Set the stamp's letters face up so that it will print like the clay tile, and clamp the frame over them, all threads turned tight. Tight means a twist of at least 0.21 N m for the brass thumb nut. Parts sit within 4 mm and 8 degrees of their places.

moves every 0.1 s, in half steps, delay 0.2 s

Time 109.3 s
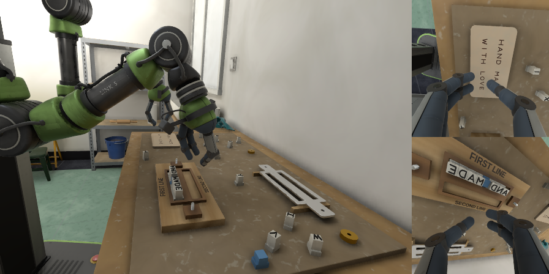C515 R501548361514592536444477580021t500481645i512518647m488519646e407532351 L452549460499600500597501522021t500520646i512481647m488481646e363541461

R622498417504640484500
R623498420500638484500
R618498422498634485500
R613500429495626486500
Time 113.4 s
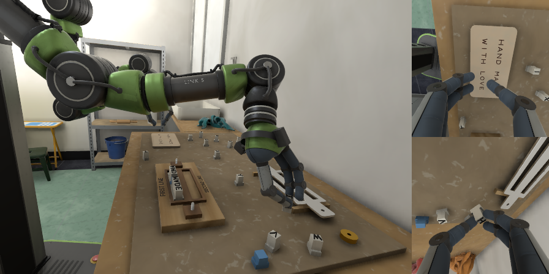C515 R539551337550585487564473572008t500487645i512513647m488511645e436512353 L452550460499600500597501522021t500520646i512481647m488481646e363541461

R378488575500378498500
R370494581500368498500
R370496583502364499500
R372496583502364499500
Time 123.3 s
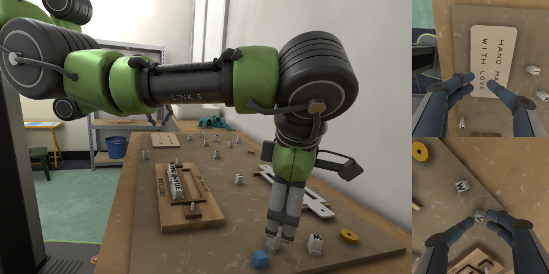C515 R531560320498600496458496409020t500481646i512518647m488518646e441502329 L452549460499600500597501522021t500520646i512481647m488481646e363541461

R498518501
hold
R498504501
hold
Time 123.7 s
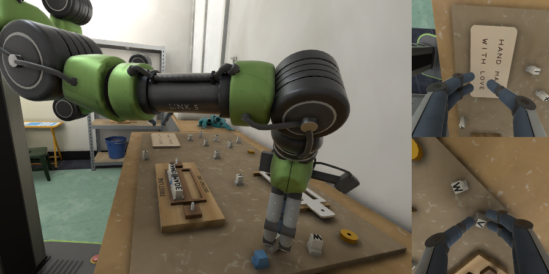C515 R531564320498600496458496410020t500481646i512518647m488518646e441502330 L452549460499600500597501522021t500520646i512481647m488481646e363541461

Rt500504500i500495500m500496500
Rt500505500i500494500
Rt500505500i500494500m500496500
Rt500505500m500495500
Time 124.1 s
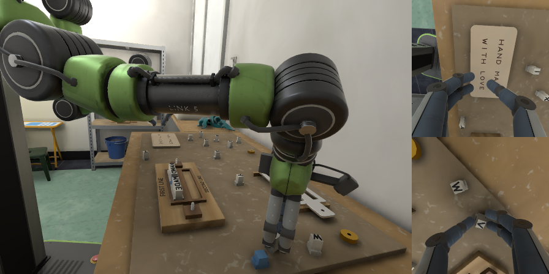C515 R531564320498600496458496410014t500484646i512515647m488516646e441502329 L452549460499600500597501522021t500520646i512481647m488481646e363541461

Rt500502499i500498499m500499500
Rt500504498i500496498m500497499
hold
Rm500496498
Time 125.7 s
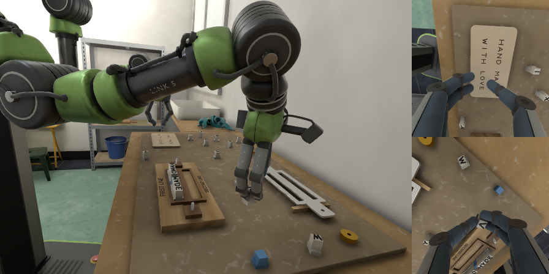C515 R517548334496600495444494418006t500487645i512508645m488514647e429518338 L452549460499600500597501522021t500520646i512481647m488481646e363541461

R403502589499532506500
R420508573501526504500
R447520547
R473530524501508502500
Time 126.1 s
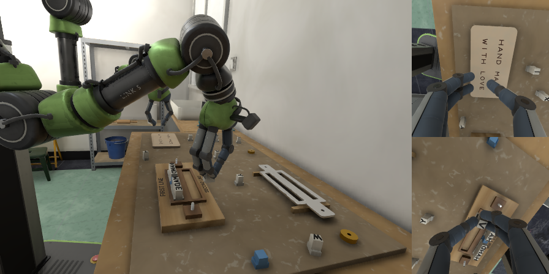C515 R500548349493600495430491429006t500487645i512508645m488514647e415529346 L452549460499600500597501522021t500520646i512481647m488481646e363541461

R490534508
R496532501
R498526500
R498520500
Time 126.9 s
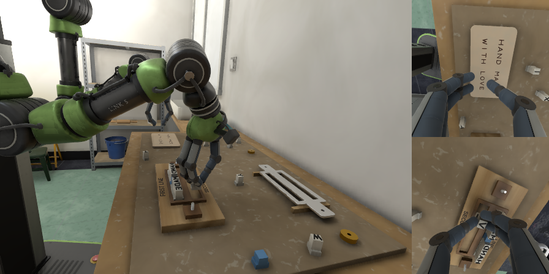C515 R497556352491600496427491432007t500487645i512508645m488514646e409531347 L452549460499600500597501522021t500520646i512481647m488481646e363541461

R498500500
hold
hold
R498502500499498498500
R496504499499496496500
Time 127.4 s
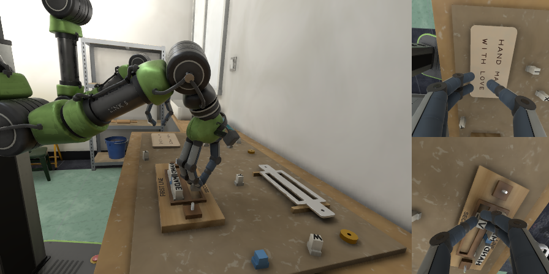C515 R497557352491600496427491432007t500487645i512508645m488514646e409532347 L452549460499600500597501522021t500520646i512481647m488481646e363541461

hold
R496504501500496498500
R498508500
R498512500
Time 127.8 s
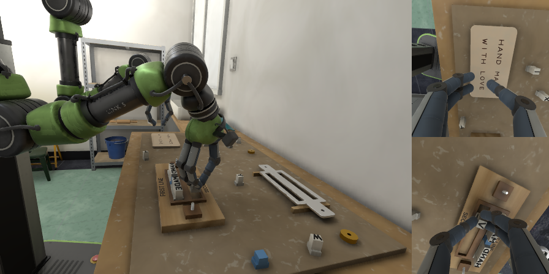C515 R497558352493600495429492430007t500487645i512508645m488514646e408532347 L452549460499600500597501522021t500520646i512481647m488481646e363541461

R498510500500502500500
R498506500500504500500
hold
hold
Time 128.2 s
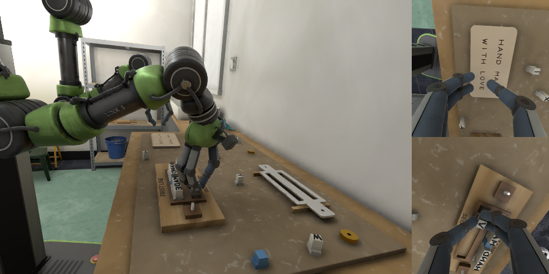C515 R497559352493600495428492431007t500487645i512508645m488514646e407532347 L452549460499600500597501522021t500520646i512481647m488481646e363541461

hold
R498502501t500504498i500498500m500495498
Rt500505498i500497499
Rt500501500i500499500m500498500
R498500500t500498500i500502500m500501500
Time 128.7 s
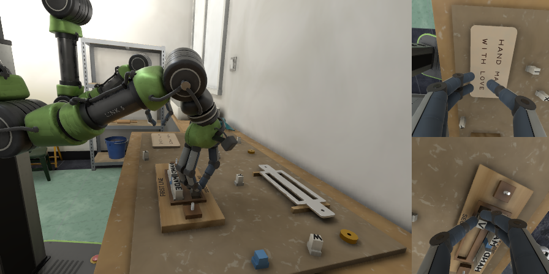C515 R497560352493600495428492431006t500487645i512507645m488514646e407532347 L452549460499600500597501522021t500520646i512481647m488481646e363541461

Rt500497500i500504500m500502500
Rt500496500i500506500m500503499
hold
Ri500505501m500501500
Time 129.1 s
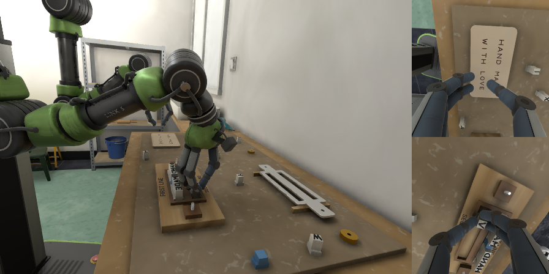C515 R497560352493600495428492431010t500485645i512509645m488515646e407532347 L452549460499600500597501522021t500520646i512481647m488481646e363541461

Rt500499500i500504501
Rt500499500i500504501m500500501
hold
Ri500502501
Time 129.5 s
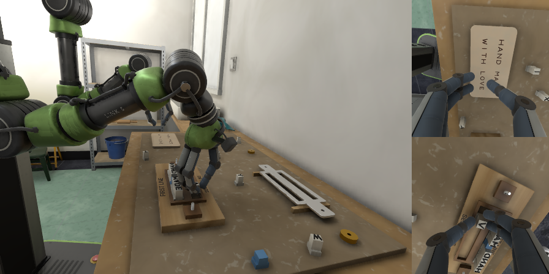C515 R497560352493600495428492431016t500483645i512515646m488517646e407532347 L452549460499600500597501522021t500520646i512481647m488481646e363541461

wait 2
R498482500 L513500499499500498500
R494464499500502498500t500498500i500501500m500502500 L533500498497498497500
R475440492500504498500 L569502497495496497500
R447428481501508496500 L600504496491494496500
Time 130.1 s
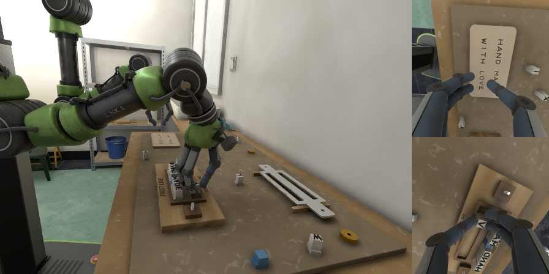C515 R497558351493600496428492431018t500482645i512517647m488517647e407532347 L454550460500600500597500523021t500520646i512481647m488481646e364541461

R404442464503512497500i500501500 L629504495489494493500
R371468449503518495500 L646504495488492491500
R348488439503520495500 L654502493486492490500
R340496439503522495500 L658502494486492488500
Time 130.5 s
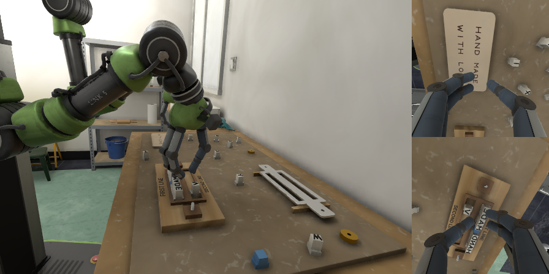C515 R484549346496600497423495436021t500480645i512518647m488519647e399536346 L474551459503600494597499526021t500520646i512481647m488481646e381540460

R346500441503520495500 L661502493486492488500
R358502448503518495500 L662504495486492488500
R388506460503514497500 L660504495486492488500
R420508472500510498500 L654506495488492489500
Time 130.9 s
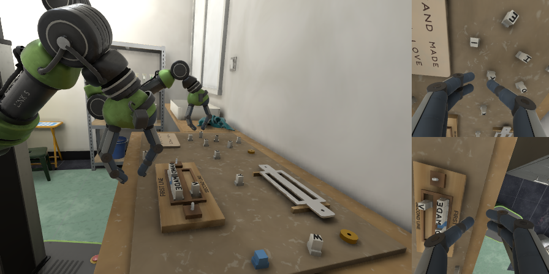C515 R459548336500600500416500445021t500480645i512518647m488519647e376540348 L500551458508599487595496531021t500520646i512481647m488481646e401535460

R456508485500506500500 L631506494490492489500
R479504493 L604510495492494492500
L563516497
L529522499497498495500
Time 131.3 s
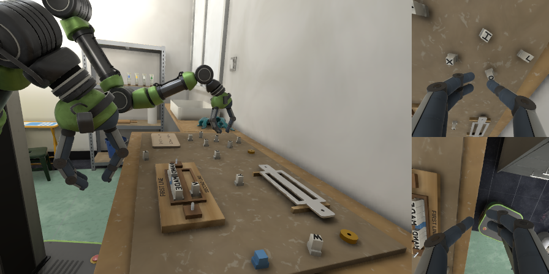C515 R450550333501600500414501449021t500480645i512518647m488519647e367541351 L524553457513597481594494535021t500520646i512481647m488481646e418527461

R496500499 L508522500
L500520500
L498514500
L498508500
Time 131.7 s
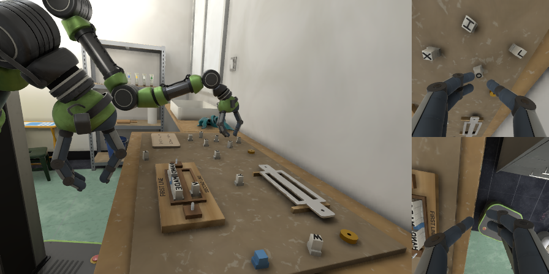C515 R449550333501600500414501449021t500480645i512518647m488519647e367541351 L528556457515597480593493536021t500520646i512481647m488481646e419526461

hold
hold
hold
hold
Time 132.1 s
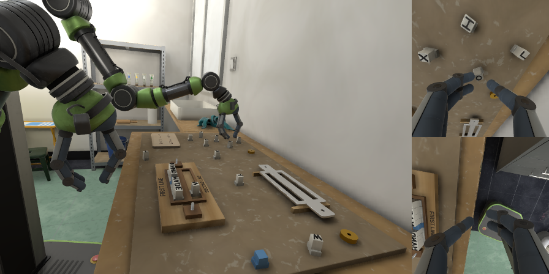C515 R449550333500600500414501449021t500480645i512518647m488519647e367541351 L528558457516597480593493536021t500520646i512481647m488481646e419526461

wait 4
L496506501500498500500
L494516500
L494526499500496500500
L496532499
L498528500
L498522500
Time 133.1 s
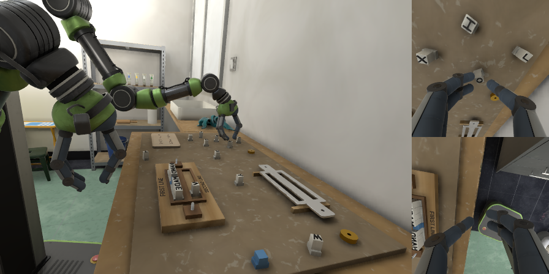C515 R449550333500600500414501449021t500480645i512518647m488519647e367541351 L527560457516597480593492537021t500520646i512481647m488481646e418527461

hold
hold
hold
Lt500495500i500505500m500503501
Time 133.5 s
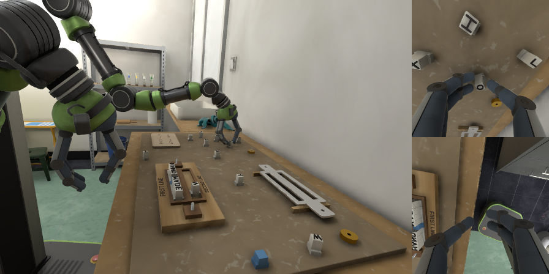C515 R449550333500600500414501449021t500480645i512518647m488519647e367541351 L527564457516597480592493538021t500520646i512481647m488481646e417527461

Lt500494500m500504501
Lt500494500i500506500m500505500
Lt500495500i500505500m500506500
Lt500496499i500503499m500504499
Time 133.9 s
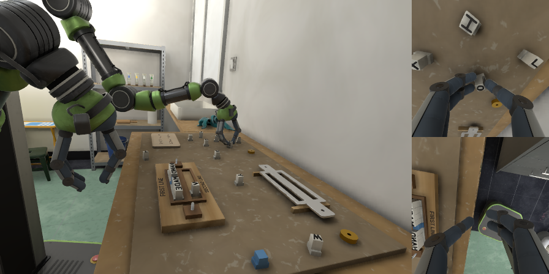C515 R449550333500600500414501449021t500480645i512518647m488519647e367541351 L527564457516597480592493538012t500515646i512486647m488485647e417527461

Lt500495498i500503498m500504498
Lm500504498
Lt500495498i500503499m500506498
Li500502500
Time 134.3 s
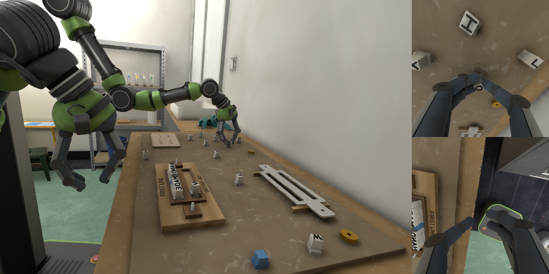C515 R449550333500600500414501449021t500480645i512518647m488519647e367541351 L527564457516597480592493538007t500512645i512490645m488486647e417527461

Lt500496499
hold
hold
L498484500
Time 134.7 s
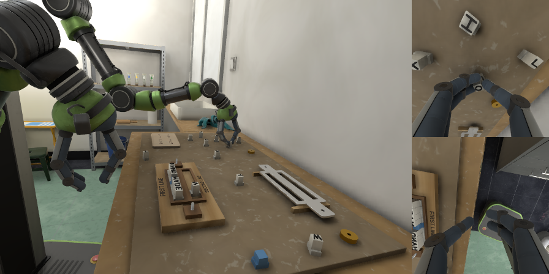C515 R449550333500600500414501449021t500480645i512518647m488519647e367541351 L527564457516597480592493538005t500512645i512492645m488486647e417527461

L497466497
L493434488500502500500
L487412470500506500500
L476418432500514500500
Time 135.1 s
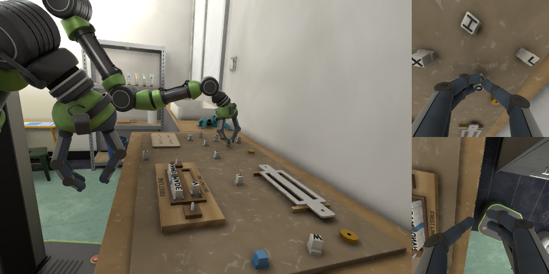C515 R449550333500600500414501449021t500480645i512518647m488519647e367541351 L527560456516597480592492537005t500511645i512492645m488486647e418527460

L464440396500520500500
L455468369500524500500
L450484355500526502500
L447494351500528502500
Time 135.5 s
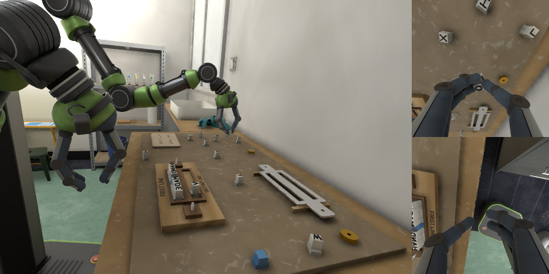C515 R449550333500600500414501449021t500480645i512518647m488519647e367541351 L522549442514597479596492529005t500511645i512492645m488486647e417527456

L447498351500528502500
L447498351500528502500
L447500351500528502500
L447498349500528502500
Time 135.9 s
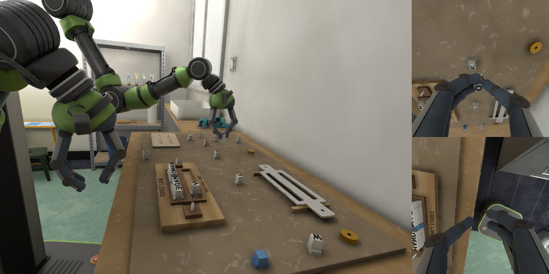C515 R449550333500600500414501449021t500480645i512518647m488519647e367541351 L514548417510597477599493513005t500511645i512492645m488486647e414528448

L449498349500528500500
L449498349500528500500
L449498351500526500500
L447500351500526502500
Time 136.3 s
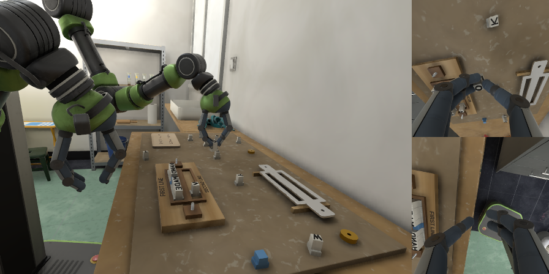C515 R449550332500600500414501449021t500480645i512518647m488519647e367541351 L506548391506597477600494497005t500511645i512492645m488486647e413527439

L447500357500526502500
L454504373500524502500
L462512398500520500500
L477522436
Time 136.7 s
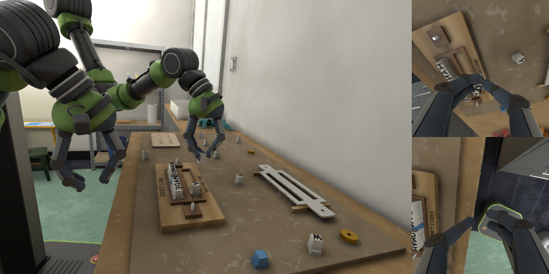C515 R449550332500600500414501449021t500480645i512518647m488519647e367541351 L498549367501597477598495482005t500511645i512492645m488486647e413524430

L487532470498506500500
L496534491
L498532500
L498524501
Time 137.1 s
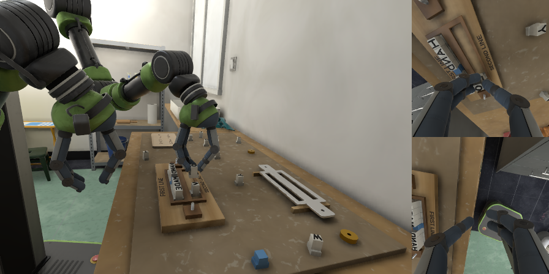C515 R449550332500600500414501449021t500480645i512518647m488519647e367541351 L495553359500597477597495477005t500511645i512492645m488486647e412523427

L498520501
L498512501
L498508501
hold
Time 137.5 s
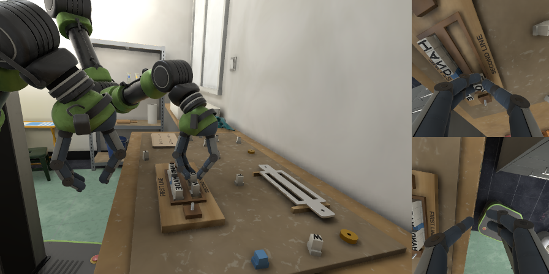C515 R449550332500600500414501449021t500480645i512518647m488519647e367541351 L495557358500597476597494477005t500511645i512492645m488486647e411524427

L499502504
hold
hold
hold
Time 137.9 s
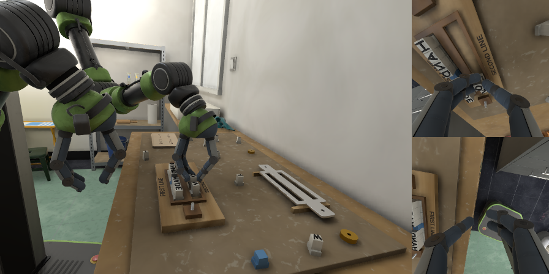C515 R449550332500600500414501449021t500480645i512518647m488519647e367541351 L495558359500597476597494477005t500511645i512492645m488486647e411524428

L498498501
hold
L499498498500498500500
L500498494500496500500
L502500492500494500500t500497499m500507497
L501502494500494500500
L501506496
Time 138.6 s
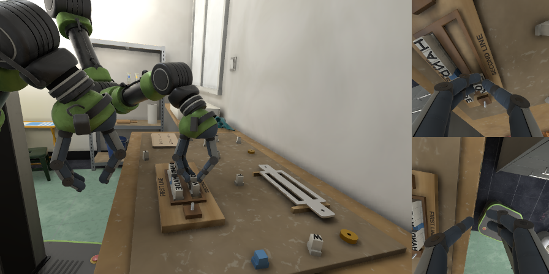C515 R449550332500600500414501449021t500480645i512518647m488519647e367541351 L495558358500597476598495479005t500511645i512492645m488486647e411524427

L500508498
L498510500500498500500
L498508501500496500500
hold
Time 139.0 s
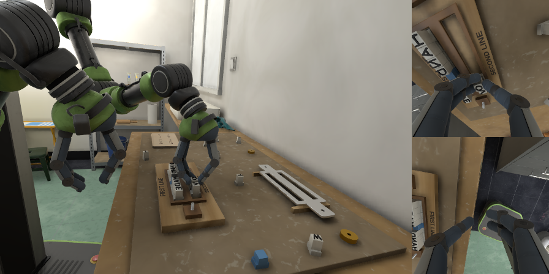C515 R449550332500600500414501449021t500480645i512518647m488519647e367541351 L495559357501597476598495480005t500512645i512492645m488486647e411523426

L498502501500496500500
hold
hold
hold
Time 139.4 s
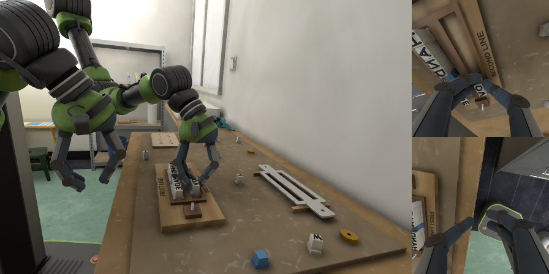C515 R449550332500600500414501449021t500480645i512518647m488519647e367541351 L495560357501597477598495483005t500512645i512492645m488486647e411523426

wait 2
Lt500494497i500502499m500509497
L497502503t500495498m500507498
Lt500499500i500501500m500502500
Lt500501501i500498501m500499500
Lt500503500i500496501m500498500
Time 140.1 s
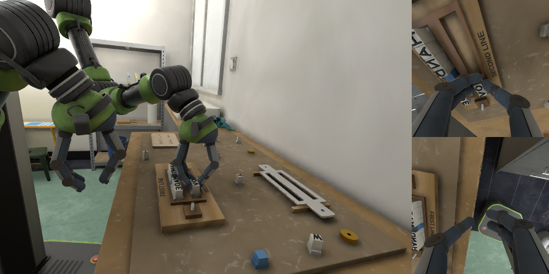C515 R449550332500600500414501449021t500480645i512518647m488519647e367541351 L495560357501597477598495483004t500511645i512494645m488486647e411524426

Lt500504500i500495501m500496500
Li500496500
Lm500496500
L498500501
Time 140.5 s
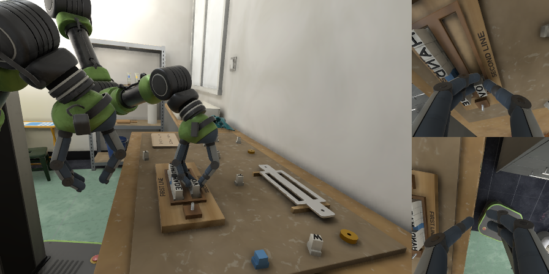C515 R449550332500600500414501449021t500480645i512518647m488519647e367541351 L495560357501597477598495483010t500515646i512490646m488485646e411524426

Lm500495501
hold
Lm500494501
Lm500494501
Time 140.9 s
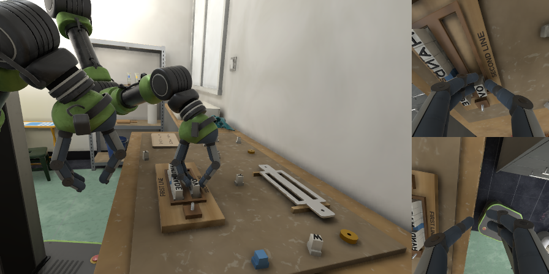C515 R449550332500600500414501449021t500480645i512518647m488519647e367541351 L495560357501597477598495483012t500516646i512488645m488485646e411523426

Lm500494501
Lm500494502
Lm500494502
L498500501
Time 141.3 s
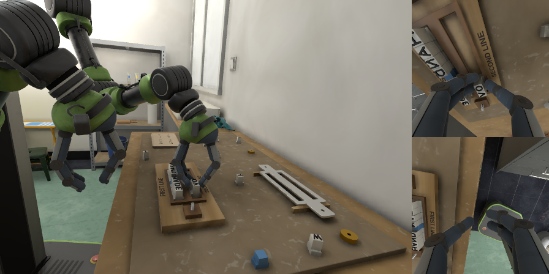C515 R449550332500600500414501449021t500480645i512518647m488519647e367541351 L495560357501597477598495483013t500516646i512488645m488483646e411523426

L498488501m500494501
L497472503
L502446517500498498500
L512426536502496499500t500503500i500495501m500499500
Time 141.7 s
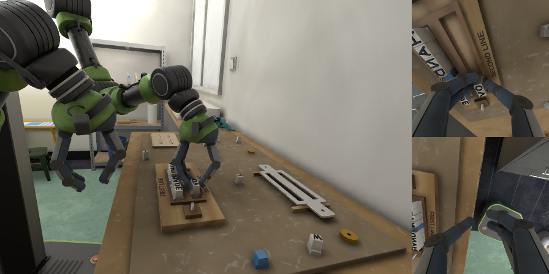C515 R449550332500600500414501449021t500480645i512518647m488519647e367541351 L495560357500597477598496483015t500516646i512488645m488480647e411523426

L527434573504490501500m500503500
L541458607506486501500t500503500i500495501m500504499
L551480632508482502500
L555492642508480502500
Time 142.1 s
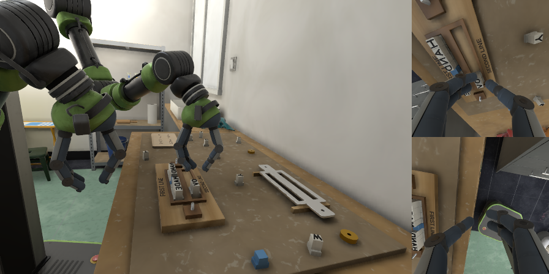C515 R449550332500600500414501449021t500480645i512518647m488519647e367541351 L498550364502598478599495486020t500519646i512484646m488479647e414523428

L557496644510480502500i500499500m500501500
L554498646510480502500i500499500
L554498646509480504500
L556498646509480504500
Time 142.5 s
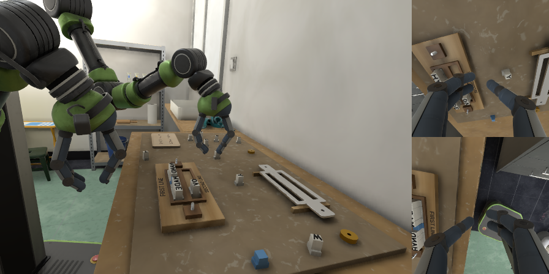C515 R449550332500600500414501449021t500480645i512518647m488519647e367541351 L508548387502598483600497497021t500520646i512482646m488481646e417524436

L556498646509480504500
L556498646509480504500
L556496646508478502500
L556498646507478504500
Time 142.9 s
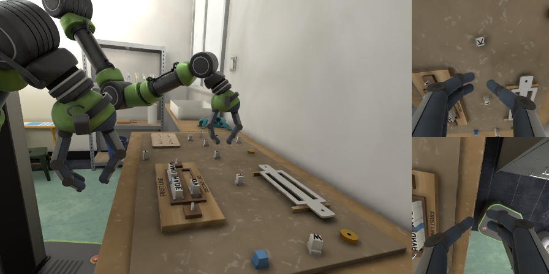C515 R449550332500600500414501449021t500480645i512518647m488519647e367541351 L517548412501599488600500508021t500520646i512482646m488481647e422522444

L556498646507480504500
L556498646509480504500
L556498646509480504500
L555498644509480504500
